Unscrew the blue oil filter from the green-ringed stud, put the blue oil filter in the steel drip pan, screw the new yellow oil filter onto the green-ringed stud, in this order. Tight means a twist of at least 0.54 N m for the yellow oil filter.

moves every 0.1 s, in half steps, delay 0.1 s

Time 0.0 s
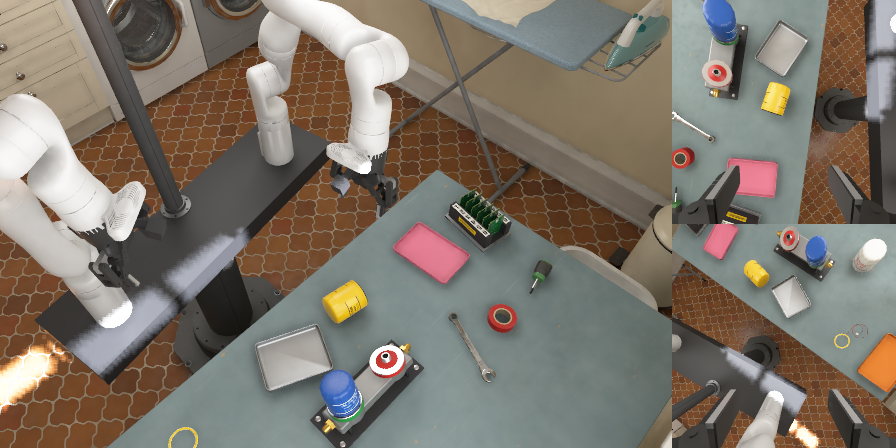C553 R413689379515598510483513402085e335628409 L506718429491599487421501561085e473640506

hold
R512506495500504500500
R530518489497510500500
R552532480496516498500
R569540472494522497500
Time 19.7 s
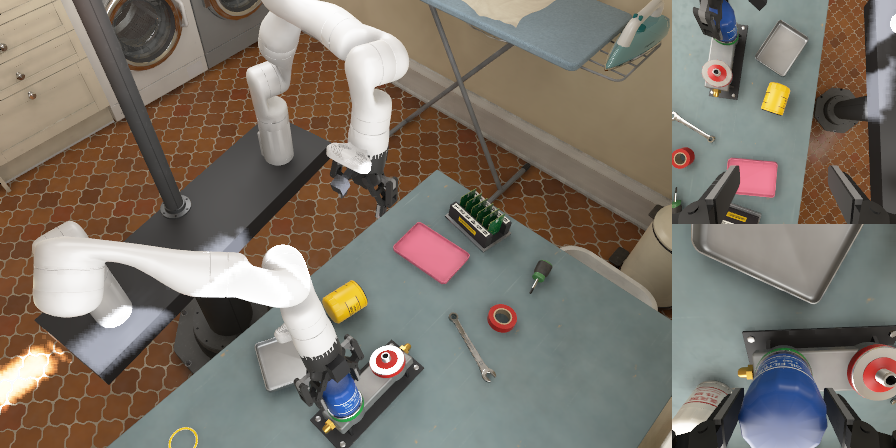C553 R494760347524594475578497563079e400662356 L506718429491599487421501561085e473640506

R501498501516566482500e510462564
R500498500516566482500e512466567
R499500501519570482500e515470567
R499498499519574480500e518474570
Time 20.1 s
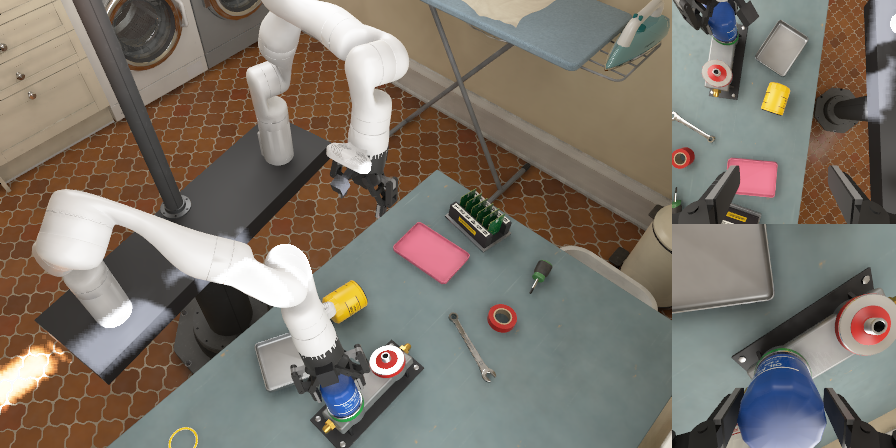C553 R494760347524594476597480516079e402654371 L506718429491599487421501561085e473641506

R500498500518572481500e519480569
R499500499515564484500e520488560
R501498499513556485500e515492546
R500498500513554485500e511496530
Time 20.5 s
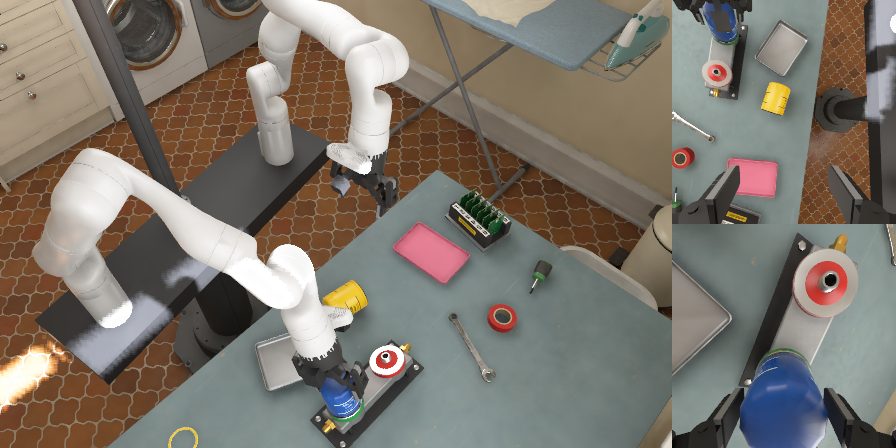C553 R493760346524594476586468460079e407650385 L506718429491599487421501561085e473641506

R500500500513554485500
R500500500515554487500
R500502500513552488500
R499502499512554486500
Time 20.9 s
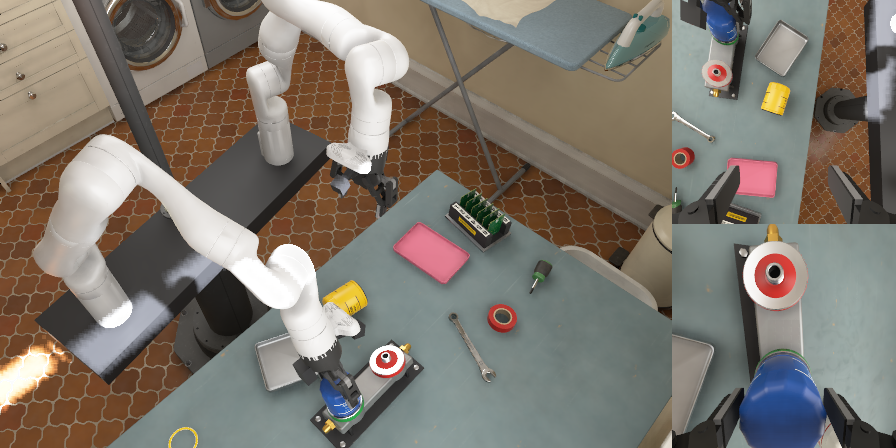C553 R494759347524594476556466424079e408649391 L506718429491599487421501561085e473640506

R500502503513554485500
R500498500513554485500
R500498500515556487500
R500502500515556487500
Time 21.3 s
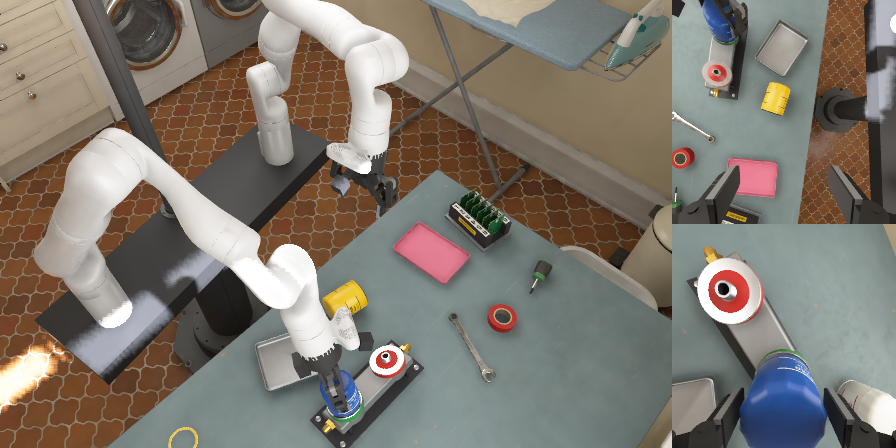C553 R494759347524594476516471405079e410649395 L506718429491599487421501561085e473640506

R500502500513556485500
R500500500513556485500
R499498501515556487500
R500500500515556487500
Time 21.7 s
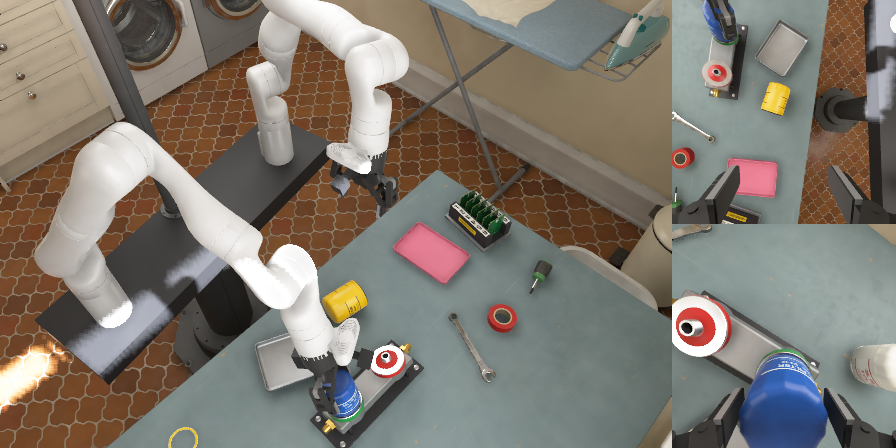C553 R494760347524594476470483406079e412649399 L506718429491599487421501561085e473640506

R500502500513554485500
R500502500513556485500
R500500500515556487500
R500500500515556487500
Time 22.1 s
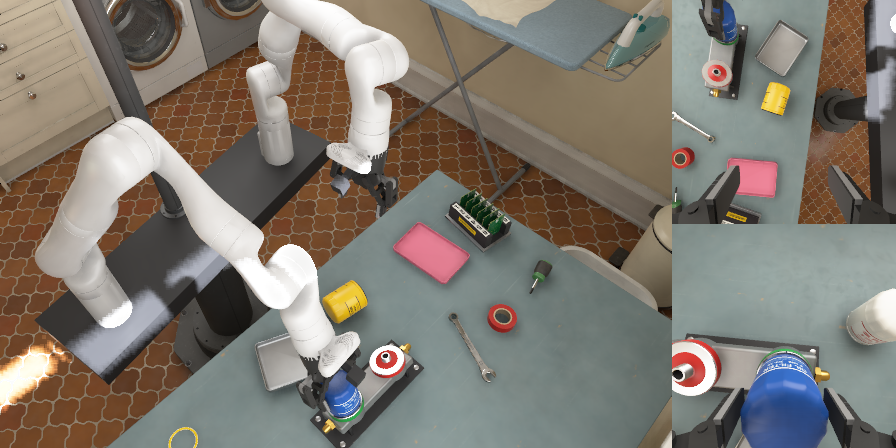C553 R494759347524594476431499427079e413650402 L506718429491599487421501561085e473640506

R500500500513556485500
R500500500513556485500
R500502500515556487500
R500500500515554487500
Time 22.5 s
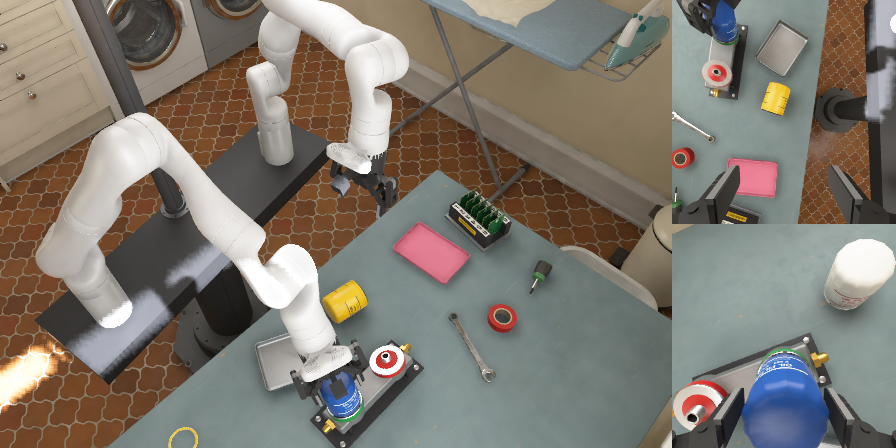C553 R494759347525594476408515465079e415651406 L506718429491599487421501561085e473640506

R500500500515554487500
R500500500515556487500e514510525
R500500500513556485500
R500500500513556485500
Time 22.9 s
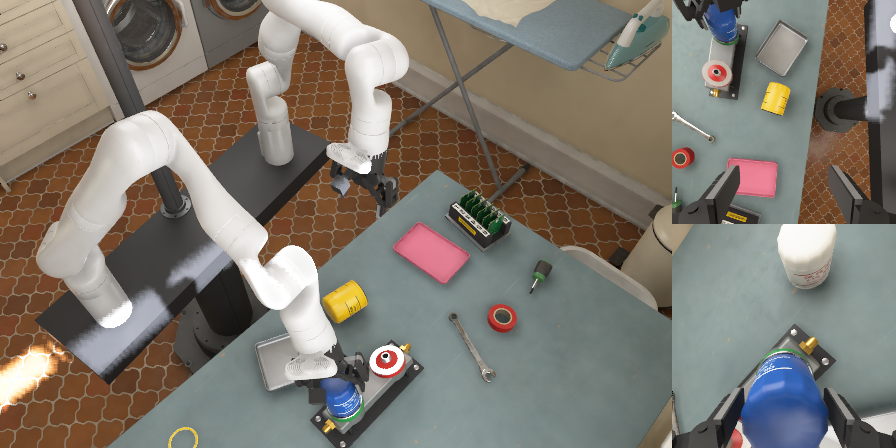C553 R494760346524594476404527509079e418653411 L506718429491599487421501561085e473640506

R499502499515556487500
R501502501515554487500
R501498501512554486500
R499500499513554488500
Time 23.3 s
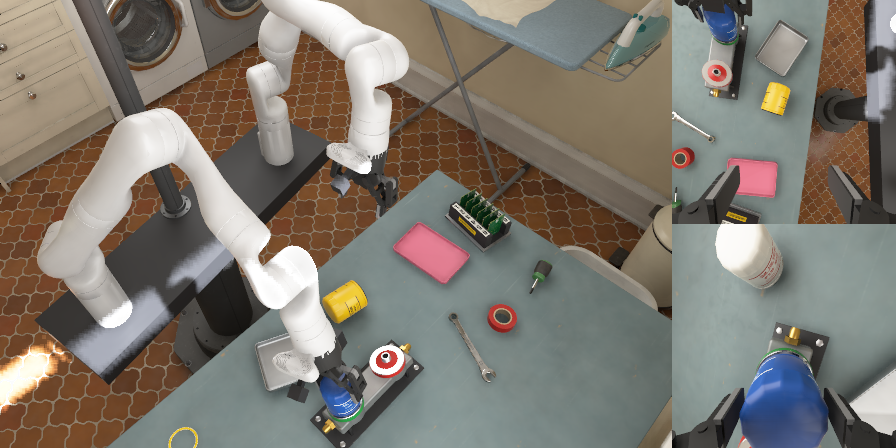C553 R494760347525594476422534552079e420654415 L506718429491599487421501561085e473640506

R500502500515554487500
R501500499515554487500
R500500503515554487500e521524532
R499500499515556487500e533536545
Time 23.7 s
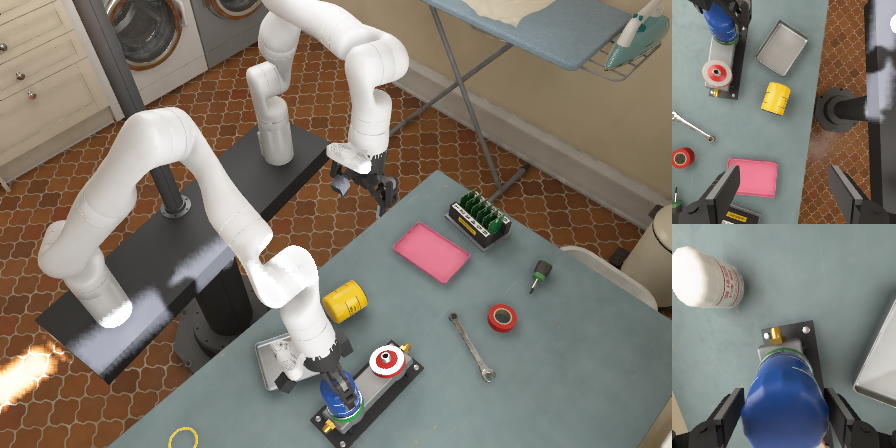C553 R494760347524594476455533583079e423657419 L506718429491599487421501561085e473640506

R500502500513558485500e537544547
R501500499515562484500e539552546
R501502501518562484500e541558542
R501500499512542489500e529542525
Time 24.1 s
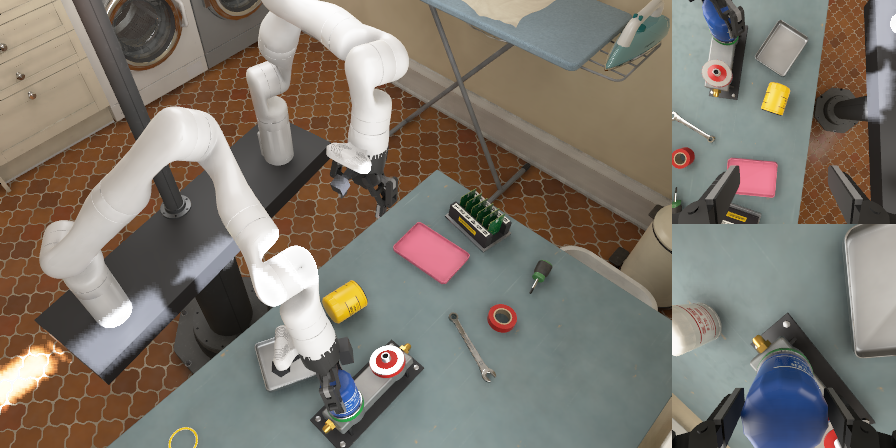C553 R493760347524594476501525597079e431666429 L506718429491599487421501561085e473640506

hold
hold
R500502500500500500460
R500500500500500500460
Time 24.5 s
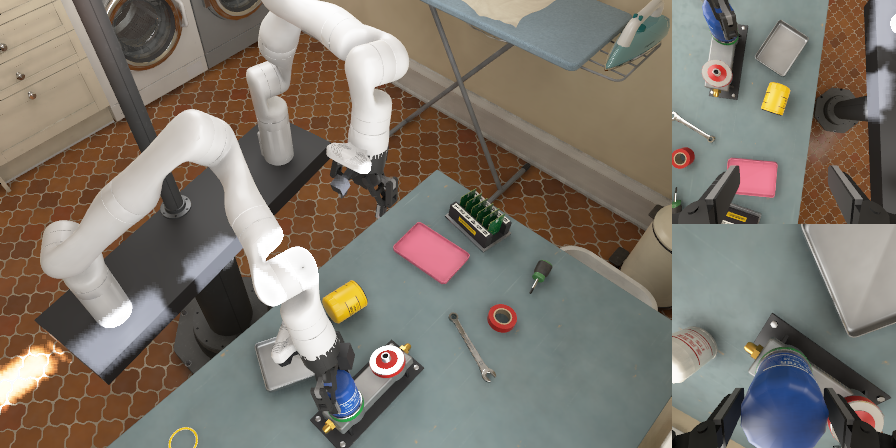C553 R494760347524594476520519596079e434672432 L506718429491599487421501561085e473640506

R499500501500500500460
hold
R500500500
R500500500500500500460
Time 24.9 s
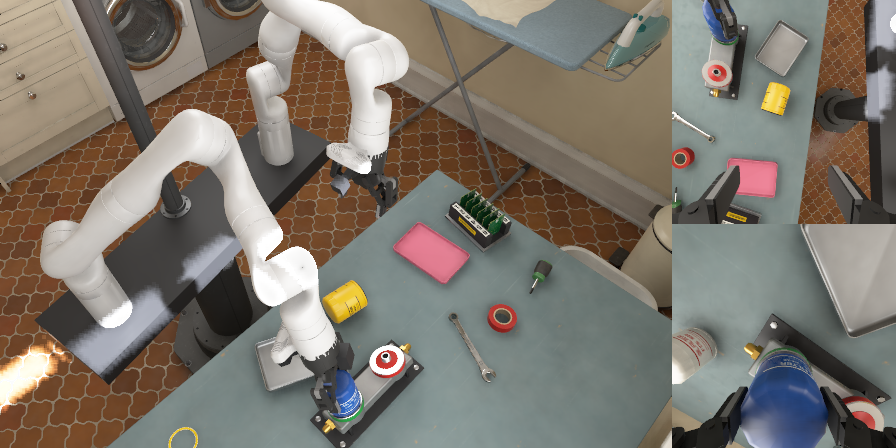C553 R493760347524594476521519596067e434672433 L506718429491599487421501561085e473640506

R500500500500498500490
R500500500494476505490e487478485
R499500499487448515490e469452466
R500500500482434519500e460444456
